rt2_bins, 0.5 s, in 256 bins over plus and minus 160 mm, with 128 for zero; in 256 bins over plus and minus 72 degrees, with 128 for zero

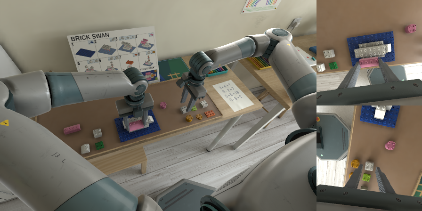R 503 -148 63, 0 0 -100, 99 -10 0, 45. L 505 125 82, 0 0 -100, -14 -99 0, 62. Camera 167 268 713, 49 -36 -80, -50 -86 8

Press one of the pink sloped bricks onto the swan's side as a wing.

0 128 128 128 128 128 128 164 131 128 114 128 128 128 152
